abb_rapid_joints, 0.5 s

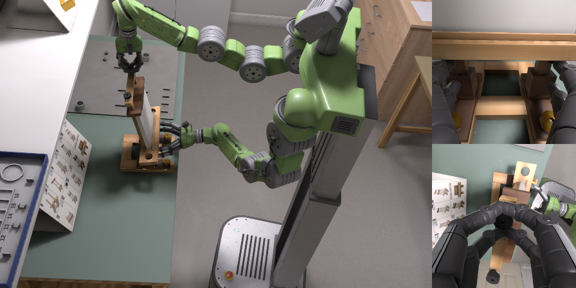R joints -7 64 38 15 108 161 -87, 671 -121 415, -2 0 -100, -92 -39 2, 0, tips 19 -5 146, 18 3 145, -18 4 146, -18 -3 145. L joints -55 -1 32 43 74 75 -8, 551 -79 98, 96 18 -21, 19 -98 0, 125, tips 19 71 146, 18 -70 146, -18 -70 147, -18 70 147. Torso joints 784. Base. Camera 234 1166 1579, 4 -65 -76, -98 -18 10
T_ROB_R: MoveAbsJ [-7.4,63.9,37.6,14.9,108.3,161.3,-87.2], vmax, fine, tool0;
T_ROB_R: g_MoveTo 0.0;
T_ROB_R: Set_thumb [19.5,-5.2,146.1];
T_ROB_R: Set_index [18.4,2.8,144.8];
T_ROB_R: Set_middle [-18.4,4.2,145.9];
T_ROB_R: Set_ring [-18.4,-2.7,145.4];
T_ROB_L: MoveAbsJ [-54.8,-1.2,31.6,42.6,74.0,74.8,-7.5], vmax, fine, tool0;
T_ROB_L: g_MoveTo 124.7;
T_ROB_L: Set_thumb [18.7,70.6,146.1];
T_ROB_L: Set_index [18.4,-70.1,146.5];
T_ROB_L: Set_middle [-18.4,-70.3,146.9];
T_ROB_L: Set_ring [-18.4,70.4,146.7];
Set_torso [783.7];
Set_base [0.0,0.0,0.0];

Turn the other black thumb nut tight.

T_ROB_R: MoveAbsJ [-7.4,64.4,36.5,15.6,107.1,162.5,-27.9], vmax, fine, tool0;
T_ROB_R: Set_thumb [18.4,0.6,144.1];
T_ROB_R: Set_index [18.4,-3.3,142.7];
T_ROB_R: Set_middle [-18.4,-4.6,142.0];
T_ROB_R: Set_ring [-18.4,4.7,142.4];
T_ROB_L: MoveAbsJ [-54.8,-1.2,31.7,42.6,74.1,74.8,-7.6], vmax, fine, tool0;
T_ROB_L: Set_thumb [18.7,69.7,146.1];
T_ROB_L: Set_index [18.4,-69.5,146.6];
T_ROB_L: Set_middle [-18.4,-70.6,146.8];
T_ROB_L: Set_ring [-18.4,71.2,146.9];
Set_base [0.0,-0.1,0.0];
